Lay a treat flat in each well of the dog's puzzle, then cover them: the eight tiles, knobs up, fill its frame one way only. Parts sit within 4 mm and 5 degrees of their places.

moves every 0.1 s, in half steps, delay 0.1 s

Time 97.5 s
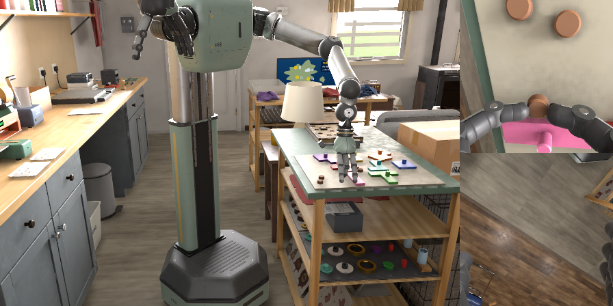C519 R453518502501600501574499568126t500425645i523574647m500574647r477574647e410438565 L599637578499599486509514599015t500518629i523405636m500486631r477407637e601529653

L526470589502494500500
L532486614500492500500m500503499r500501501e539484600
L536496626500492500500e533486610
L538500630500492502500e524486615
L538500628500490502500e514488615
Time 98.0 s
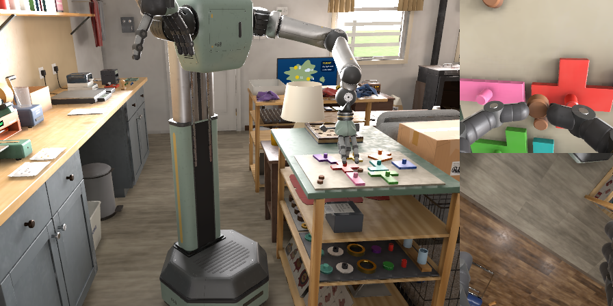C519 R453518502501600501574499568126t500425645i523574647m500574647r477574647e410438565 L606629599500599486504514599015t500518629i523406637m500486631r477408637e612523678

L536500626500490500500e507482610
L536500626500492500500
L536498626500492500500
L536500628502492500500
L536500624500492502500
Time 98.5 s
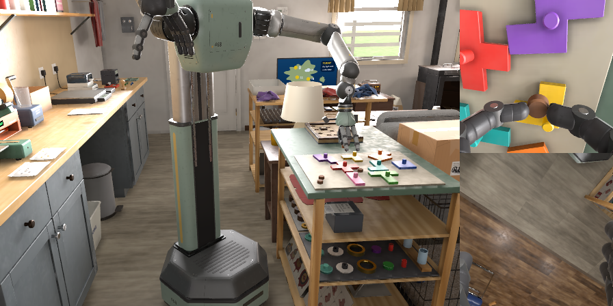C519 R453518502501600501574499568126t500425645i523574647m500574647r477574647e410438565 L617629637501599486495514599015t500518629i523406637m500486631r477409638e612518711

L536500626500490502500
L536500624500490500500
L536500626500492500500
L536498628502492500500
L536498626500490500500
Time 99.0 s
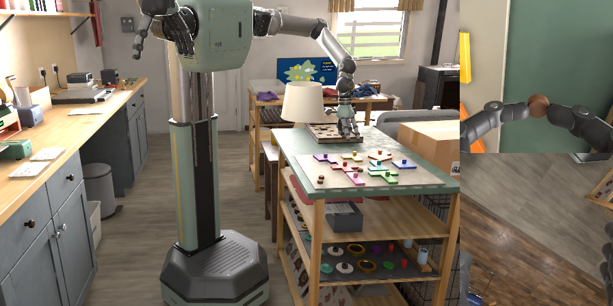C519 R453518502501600501574499568126t500425645i523574647m500574647r477574647e410438565 L627629672502599486486514598015t500518629i523406637m500486631r477409638e603512737

L536500626500490500500
L536500626500492498500
L536498624500492498500
L536498628500490500500
L534500624500490500500
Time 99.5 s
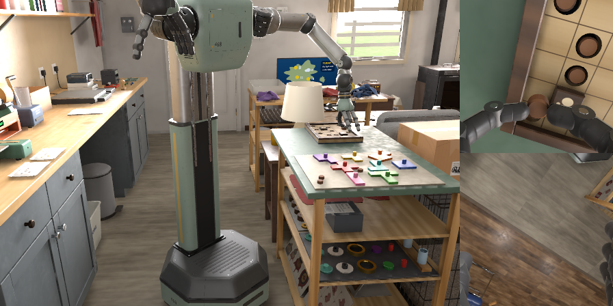C519 R453518502501600501574499568126t500425645i523574647m500574647r477574647e410438565 L638629707503599486478514597015t500518629i523406637m500486631r477409638e593506752

L532502620502492500500
L529512604502492500500
L522522575500494498500
L512524545
L503516520500498500500
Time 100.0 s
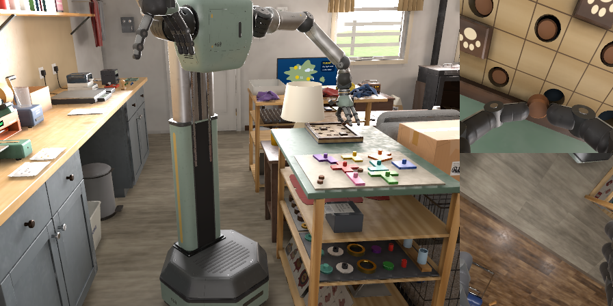C519 R453518502501600500574499568126t500425645i523574647m500574647r477574647e410438565 L646632736504599487471514595015t500518629i523406637m500486631r477409638e592505754

L500508506
hold
hold
hold
hold
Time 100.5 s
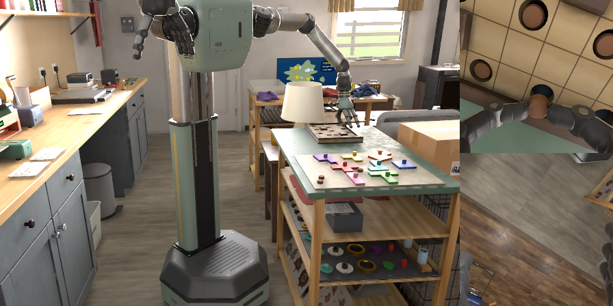C519 R453518502500600500574499568126t500425645i523574647m500574647r477574647e410438565 L647635739504599486470514594015t500518629i523407637m500486631r477409638e593506752

hold
L496498498
hold
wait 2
L498504502t500499499m500501499
L500510504t500501500m500501500
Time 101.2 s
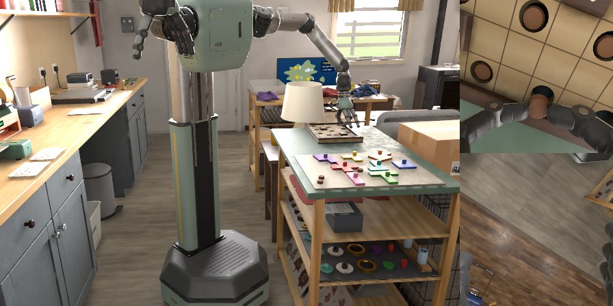C519 R453518502500600500574499568126t500425645i523574647m500574647r477574647e410438565 L647635739504599487470514594015t500518629i523406637m500486631r477409638e593506752

L500512502t500499500m500501500
L498512500t500499500m500501500
L496510500t500499500m500500499
L498506500m500500499
L498502500
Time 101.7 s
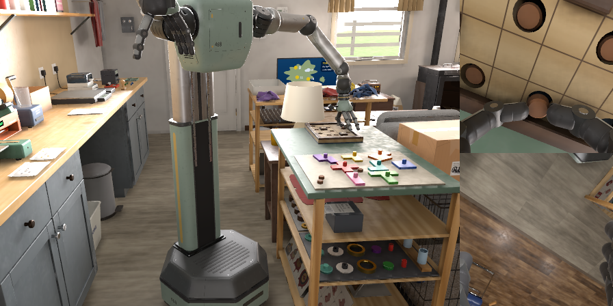C519 R453518502500600500574499568126t500425645i523574647m500574647r477574647e410438565 L647638739504599487470514594015t500518629i523407637m500486631r477409638e594508751

Lm500501500
hold
hold
hold
L498500502t500503500m500498500
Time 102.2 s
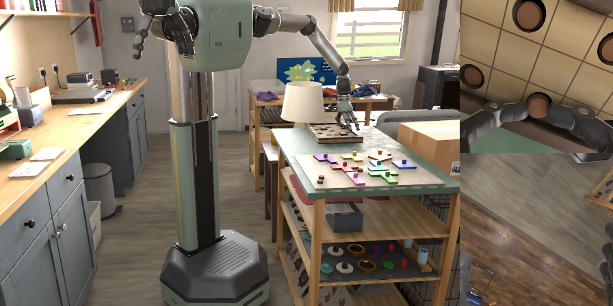C519 R453518502500600500574499568126t500425645i523574647m500574647r477574647e410438565 L647639739504599487470514594015t500518629i523407637m500485631r477409638e594508750

Lt500505500m500496500
Li500499499m500495500r500499499
L498496500t500500499i500495496m500498500r500494496
L496488498500502500500t500499500i500493494m500498500r500491494
L494474492500504500500t500499500i500493494r500491493
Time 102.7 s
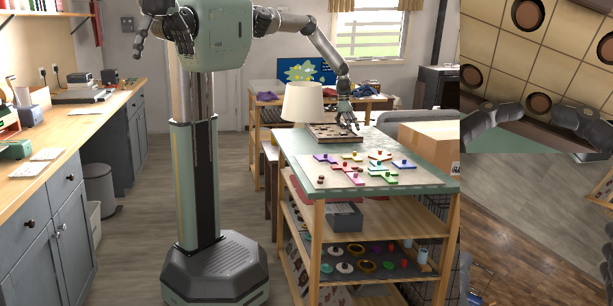C519 R453518502500600500574499568126t500425645i523574647m500574647r477574647e410438565 L647639739504599487470514594022t500522629i523404635m500482631r477406636e594509750

L485462469500512500500i500495496r500494495
L475458443500520500500i500497497
L462470414500532500500
L451486391500542500500r500498499
L446496379500544500500i500498498
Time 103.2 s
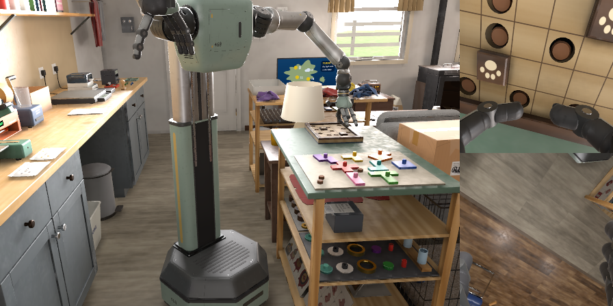C519 R453518502500600500574499568126t500425645i523574647m500574647r477574647e410438565 L641631724501599486490514598023t500521629i523400632m500481631r477399630e591504754

L446498377500546500500i500498498
L448498377500546500500
L446498375500546500500
L446498379500546500500i500498498r500498498
L446498379500546500500i500495495
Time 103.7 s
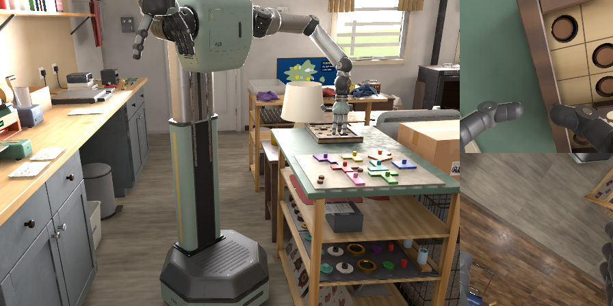C519 R453518502500600500574499568126t500425645i523574647m500574647r477574647e410438565 L626631690496599487533514593023t500521629i523403634m500481631r477399631e597509747

L446498379500544500500e539528432
L446498377500546502500
L448498377500546500500
L446500379500546500500
L444498377500546500500
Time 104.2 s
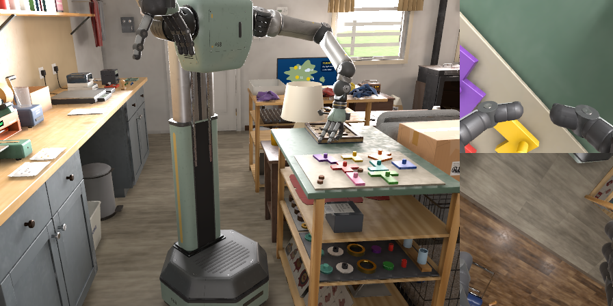C519 R453518502500600501574499568126t500425645i523574647m500574647r477574647e410438565 L611631656490599490570514570023t500521629i523402633m500481631r477399631e608518726

L444498377500546500500e524524377
L446502377500546500500
L446504377500546500500
L446504379500544500500
L446502379498544500500
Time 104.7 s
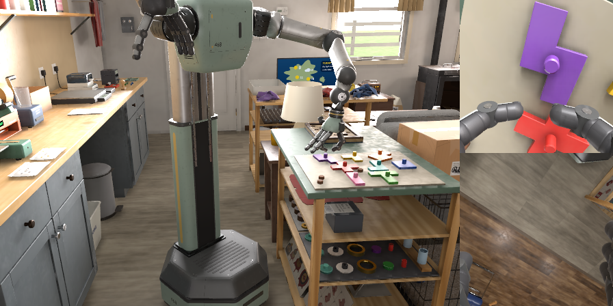C519 R453518502500600501574499568126t500425645i523574647m500574647r477574647e410438565 L597632621487599496593514533023t500521629i523402633m500481631r477399631e613525693

L444502377498546500500
L448504383500546500500e455502360
L453504394500540500500
L458502410500534500500
L473502445498522498500
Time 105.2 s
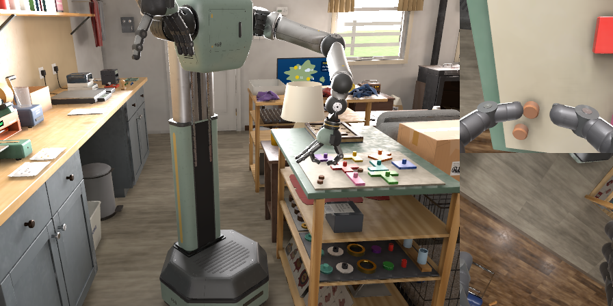C519 R453518502501600501574499568126t500425645i523574647m500574647r477574647e410438565 L583633589485599502599515493023t500521629i523402633m500481631r477399631e603528656

L489500475498510498500
L498500496
L500498502
hold
hold
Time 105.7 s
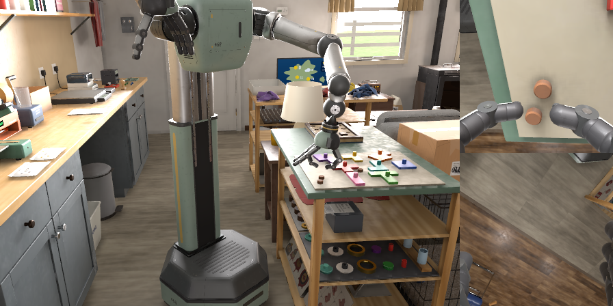C519 R453518502501600500574499568126t500425645i523574647m500574647r477574647e410438565 L580634584486599502598514485023t500521629i523402633m500481631r477399631e597528647

hold
hold
hold
L502500506
hold
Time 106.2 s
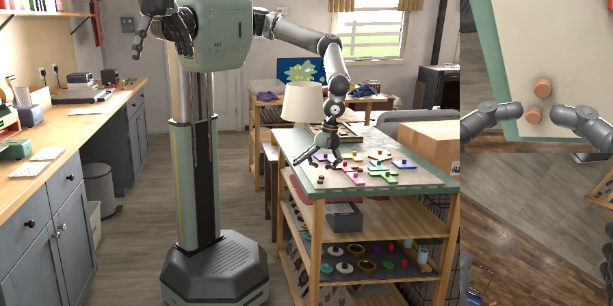C519 R453518502501600501574499568126t500425645i523574647m500574647r477574647e410438565 L580634583486599502598514485023t500521629i523402633m500481631r477399631e597528647

hold
hold
L500512502
L502526502
L500532502
L500532502
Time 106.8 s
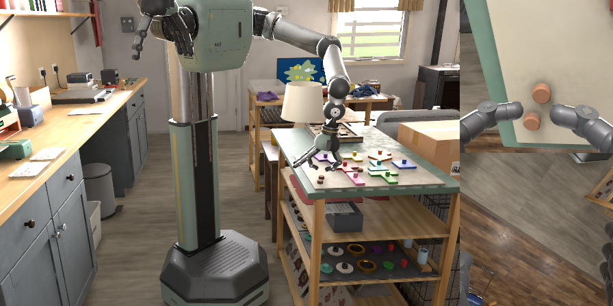C519 R453518502501600501574499568126t500425645i523574647m500574647r477574647e410438565 L580637584486599502598514485023t500521629i523402633m500481631r477399631e596530646

L500524504
L500514502
hold
L500500504
hold
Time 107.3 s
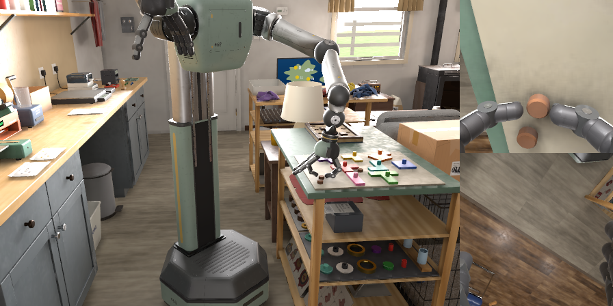C519 R453518502501600501574499568126t500425645i523574647m500574647r477574647e410438565 L580643584486599502598514485023t500521629i523402633m500481631r477399631e594533645

hold
Lt500498500m500502500r500498498
L500500504t500495500m500505500
Lm500505500
Lt500496500m500505500r500498498
L500500502t500501500m500501500
Lt500500499i500497497m500504498r500499499
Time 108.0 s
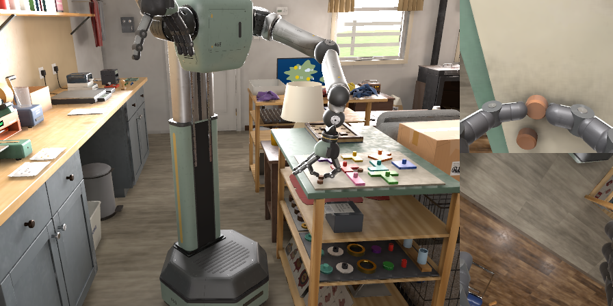C519 R453518502501600501574499568126t500425645i523574647m500574647r477574647e410438565 L581643584486599502598514485016t500518629i523402633m500484631r477400631e594533645

L500498502i500499499r500501501
L500494502t500498499i500500499m500504498r500502502
L500484504i500499500r500502502
L500470506i500499499r500502502
L503450516500502500500i500499499
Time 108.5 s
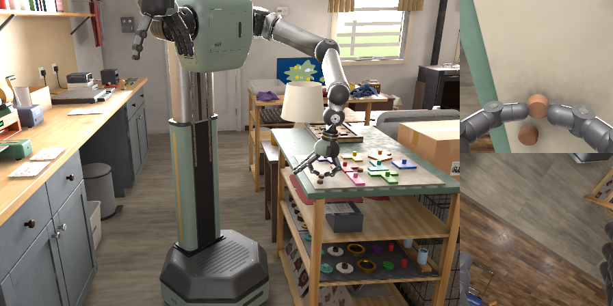C519 R453518502501600501574499568126t500425645i523574647m500574647r477574647e410438565 L580641584486599502598514485015t500518629i523404635m500486631r477402633e595532646

L508436532500504500500
L521450565500504500500i500503502
L529472596500506502500
L534488618500508502500e549478603
L538496628500510500500i500503502r500501500
